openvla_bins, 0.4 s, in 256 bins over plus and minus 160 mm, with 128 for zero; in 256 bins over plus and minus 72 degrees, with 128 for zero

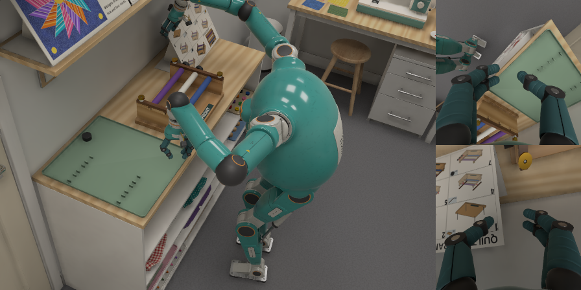R -225 -527 2161, -37 53 76, -52 57 -64, 50, tips 0 -34 145, 12 33 146, -12 33 147. L -144 32 1646, -7 71 70, -96 14 -25, 30, tips 0 24 146, 12 -23 147, -12 -23 147. Base. Camera 1403, 8 -71 -70

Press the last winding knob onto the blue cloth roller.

128 128 128 128 128 128 100 128 128 128 128 128 128 128 128 128 128 128 128 128 128 128 60 128 128 128 128 128 128 128 128 128 129 130 130
